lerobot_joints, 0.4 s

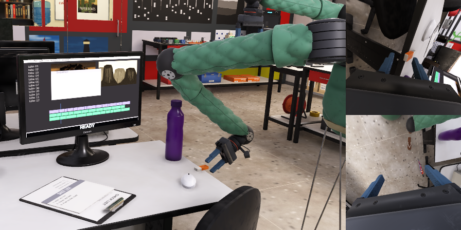R joints 99 24 -84 103 100 -97 81, 702 58 1246, 0 0 -100, 0 100 0, 110. L joints 78 36 -130 112 65 -110 98, 521 331 750, -12 84 -53, -8 52 85, 49. Torso joints 755. Camera -815 1243 1377, 85 -46 -25, -46 -89 5
{"right_j1.pos": 99.2, "right_j2.pos": 23.6, "right_j3.pos": -84.0, "right_j4.pos": 103.4, "right_j5.pos": 100.1, "right_j6.pos": -97.3, "right_j7.pos": 80.8, "right_grip.pos": 100, "left_j1.pos": 77.7, "left_j2.pos": 36.2, "left_j3.pos": -129.8, "left_j4.pos": 111.6, "left_j5.pos": 64.7, "left_j6.pos": -110.3, "left_j7.pos": 97.6, "left_grip.pos": 44, "t1.pos": 755.1}

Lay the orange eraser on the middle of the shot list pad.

{"right_j1.pos": 99.2, "right_j2.pos": 23.6, "right_j3.pos": -84.0, "right_j4.pos": 103.4, "right_j5.pos": 100.1, "right_j6.pos": -97.3, "right_j7.pos": 80.8, "right_grip.pos": 100, "left_j1.pos": 78.4, "left_j2.pos": 39.0, "left_j3.pos": -130.9, "left_j4.pos": 112.5, "left_j5.pos": 62.7, "left_j6.pos": -109.4, "left_j7.pos": 96.2, "left_grip.pos": 44, "t1.pos": 755.1}
